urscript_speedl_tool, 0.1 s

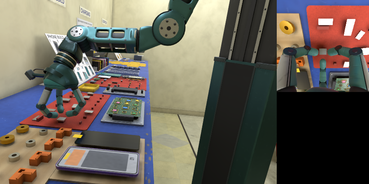R -215 237 542, 0 100 0, 54 0 84, 28, tips 0 -22 136, 20 11 136, -19 11 136. Base. Camera 262, 2 25 97, 100 -9 0

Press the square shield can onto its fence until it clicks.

speedl(in_tool([-0.001, -0.002, 0.007, 0.00, 0.00, 0.00]), a=5)
rq_move(206)
set_thumb([0.000, 0.000, 0.000])
set_index([0.000, 0.000, 0.000])
set_middle([0.000, 0.000, 0.000])
set_base([0.000, 0.000, 0.00])
